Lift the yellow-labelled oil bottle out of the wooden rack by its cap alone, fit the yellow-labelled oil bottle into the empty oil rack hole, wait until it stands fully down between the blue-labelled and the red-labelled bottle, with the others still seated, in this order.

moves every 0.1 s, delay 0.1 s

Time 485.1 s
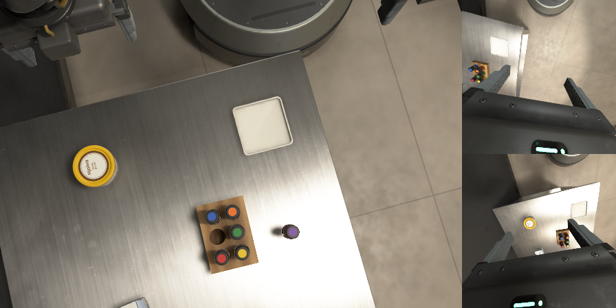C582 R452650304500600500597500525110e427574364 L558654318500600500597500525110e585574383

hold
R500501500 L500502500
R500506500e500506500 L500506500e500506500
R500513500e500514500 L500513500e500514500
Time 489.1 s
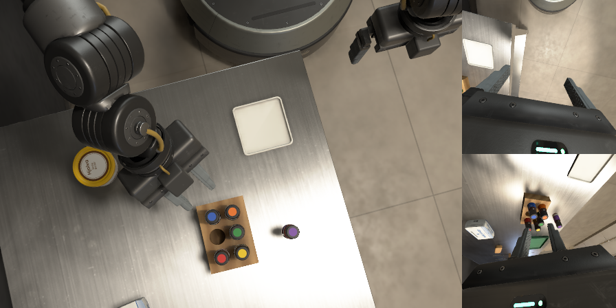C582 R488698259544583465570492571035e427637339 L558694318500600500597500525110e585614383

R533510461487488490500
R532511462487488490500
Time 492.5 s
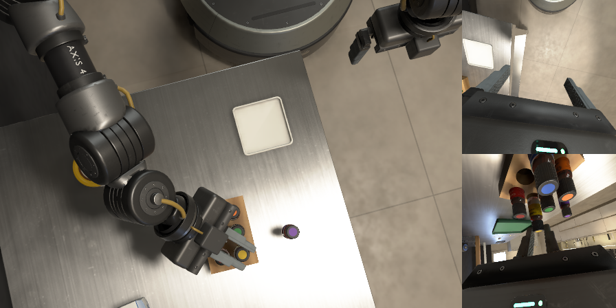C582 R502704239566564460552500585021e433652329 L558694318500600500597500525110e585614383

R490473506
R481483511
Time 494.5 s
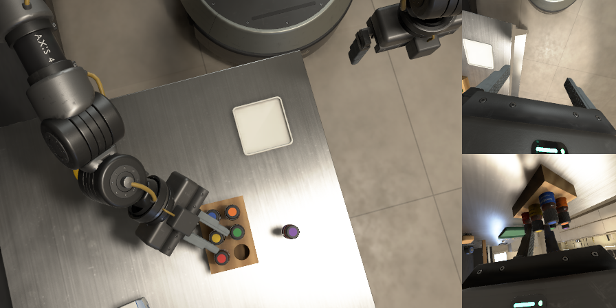C582 R492714245566564460552500585021e422656333 L558694318500600500597500525110e585614383

hold
hold
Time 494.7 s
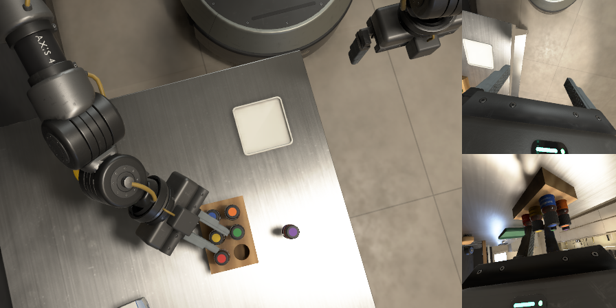C582 R492714245566564460552500585021e422657333 L558694318500600500597500525110e585614383

hold
R501500500500500500515
R501500500500500500514
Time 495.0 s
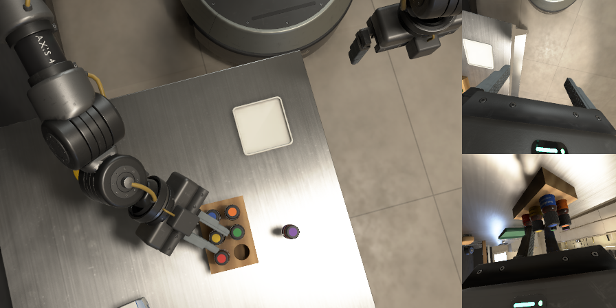C582 R492714245566564460552500585021e422657333 L558694318500600500597500525110e585614383

hold
hold
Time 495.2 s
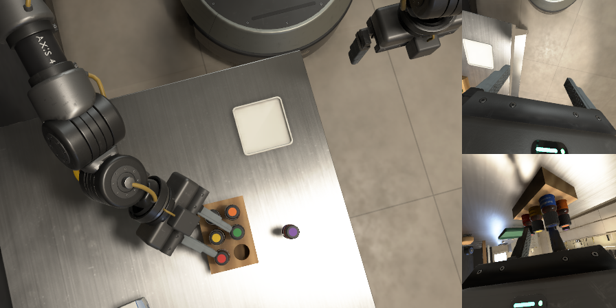C582 R492715245566564460552500585036e422657333 L558694318500600500597500525110e585614383

R500496501
R500488501
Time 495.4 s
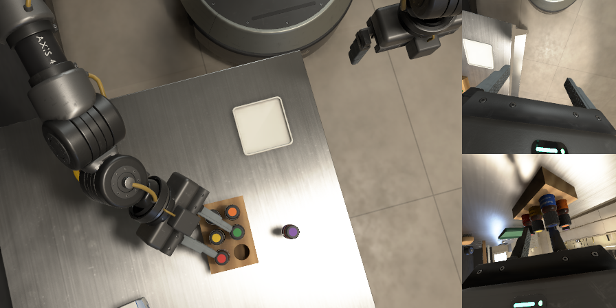C582 R492714245566564460552500585036e422656333 L558694318500600500597500525110e585614383

R498476501
R495464503
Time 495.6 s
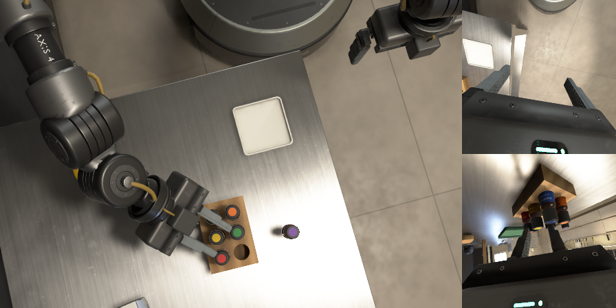C582 R492710245566564460552500585035e422654333 L558694318500600500597500525110e585614383

R489458507500500501535
R481456512
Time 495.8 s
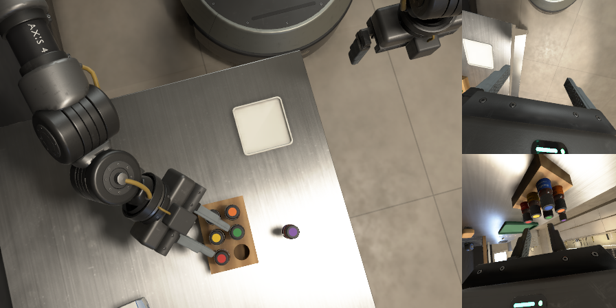C582 R490702246566564460552500585035e421650336 L558694318500600500597500525110e585614383

R476461515
R474470516
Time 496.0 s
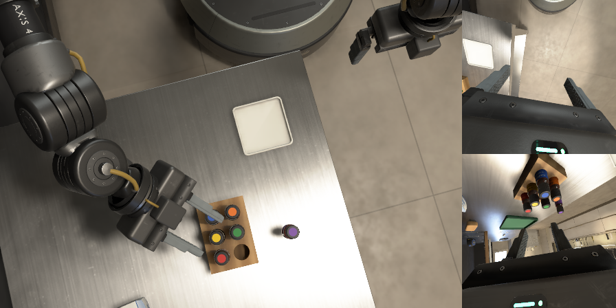C582 R486694249565564460552500585062e418646340 L558694318500600500597500525110e585614383

R479482512
R489492506
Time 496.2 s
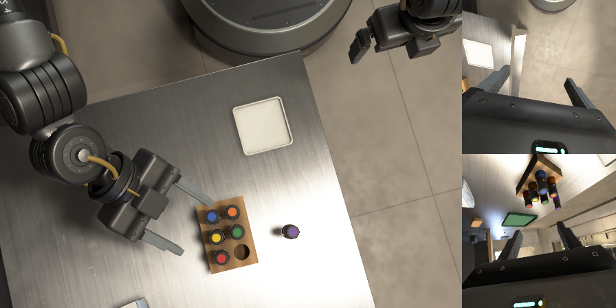C582 R481690252565564460552500585070e414644343 L558694318500600500597500525110e585614383

hold
hold
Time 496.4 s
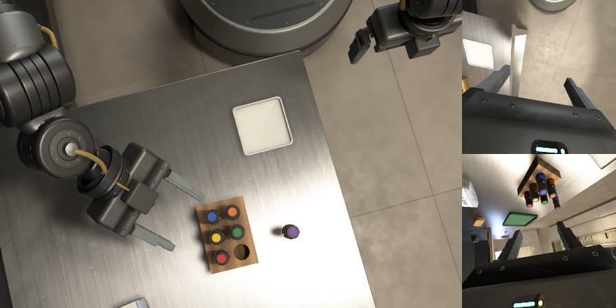C582 R480690252565564460552500585070e414644344 L558694318500600500597500525110e585614383

hold
R500499501
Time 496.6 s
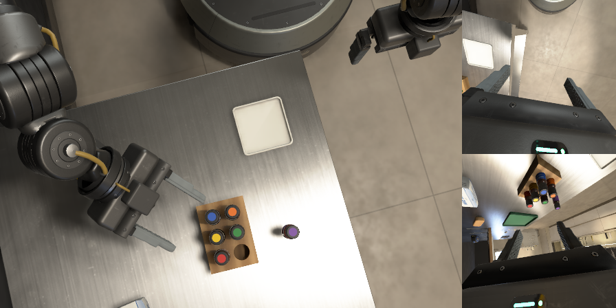C582 R481690252565564460552500585070e414644344 L558694318500600500597500525110e585614383

hold
hold
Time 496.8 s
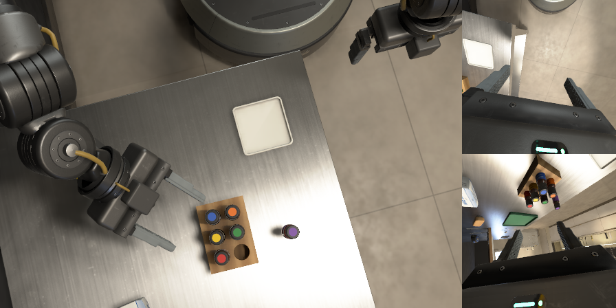C582 R481690253565564460552500585070e414644344 L558694318500600500597500525110e585614383

hold
hold
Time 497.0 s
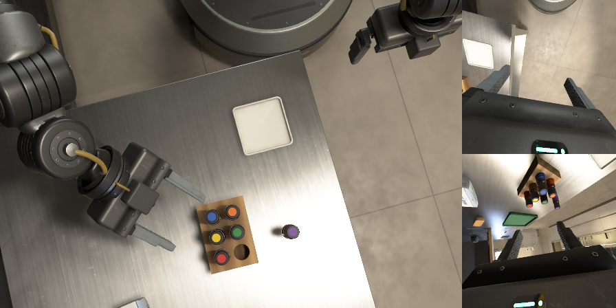C582 R481690253565564460552500585070e414644344 L558694318500600500597500525110e585614383

hold
hold
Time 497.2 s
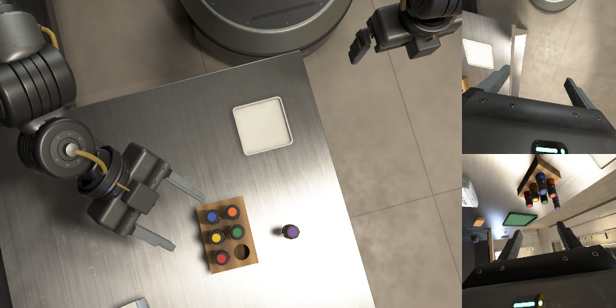C582 R481690253565564460552500585070e414644344 L558694318500600500597500525110e585614383

hold
hold
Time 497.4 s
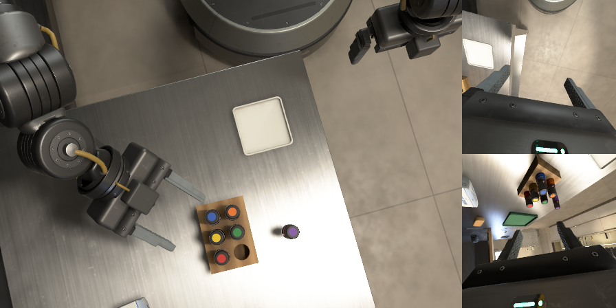C582 R481690252565564460552500585070e414644344 L558694318500600500597500525110e585614383

done
